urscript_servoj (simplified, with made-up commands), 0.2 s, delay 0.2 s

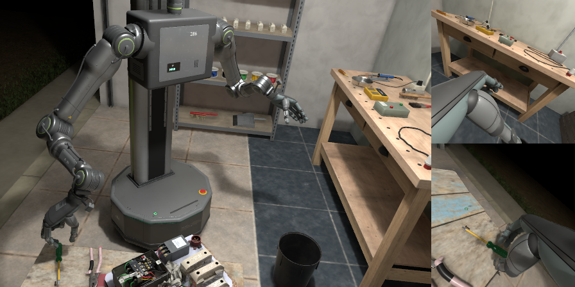R joints -5 42 96 8 -98 109, 396 -671 69, 8 2 -100, -30 -95 -4, 33, tips 18 30 148, 28 82 149, 7 81 149, -12 48 79, -26 46 71. L joints -13 33 140 -8 -85 120, 475 469 287, 78 -15 -61, -11 -99 11, 114, tips 18 13 147, 25 -124 148, 5 -124 149, -15 -125 145, -33 -123 122. Torso joints 617. Camera 1314 -893 1015, -61 60 -51, 65 75 10
right: servoj([-0.0813, 0.7347, 1.6689, 0.1424, -1.7097, 1.9033])
right: rq_move(180)
right: set_thumb([0.018, 0.030, 0.148])
right: set_index([0.028, 0.082, 0.149])
right: set_middle([0.007, 0.081, 0.149])
right: set_ring([-0.012, 0.048, 0.079])
right: set_little([-0.026, 0.046, 0.071])
left: servoj([-0.2249, 0.5733, 2.4522, -0.1480, -1.4799, 2.0858])
left: rq_move(0)
left: set_thumb([0.018, 0.013, 0.147])
left: set_index([0.025, -0.124, 0.148])
left: set_middle([0.005, -0.124, 0.149])
left: set_ring([-0.015, -0.125, 0.145])
left: set_little([-0.033, -0.123, 0.122])
set_torso([0.617])

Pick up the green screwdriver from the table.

right: servoj([-0.1148, 0.7346, 1.6031, 0.1459, -1.6338, 1.9342])
right: rq_move(179)
right: set_little([-0.025, 0.046, 0.071])
